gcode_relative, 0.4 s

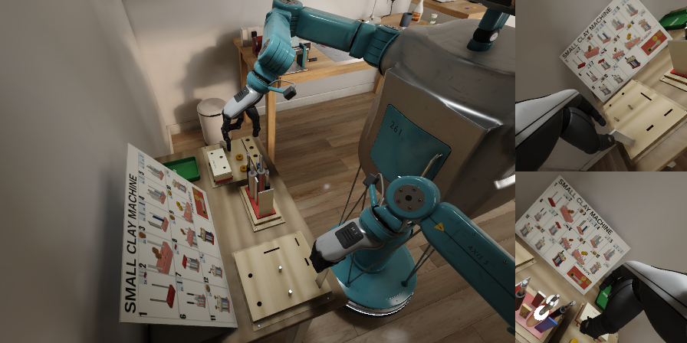R 523 -197 233, 1 -1 -100, 100 -2 1, 42, tips 16 6 125, 16 83 125, 6 44 74. L 457 172 149, 1 0 -100, -100 3 -1, 11, tips 15 -28 125, 15 -65 125, 6 -44 75. Base. Camera 658 340 667, -22 -65 -72, -94 35 -3

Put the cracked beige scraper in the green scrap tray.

T1 G91 G1 X-22.9 Y46.0 Z2.0 A0.0 B0.0 C0.0 S30.9
T1 M100 (thumb) -0.5 3.9 0.0
T1 M100 (index) -0.5 -6.2 0.0
T1 M100 (middle) 0.0 0.0 -1.1
T2 G91 G1 X0.0 Y0.0 Z0.0 A0.0 B0.0 C0.0 S11.1
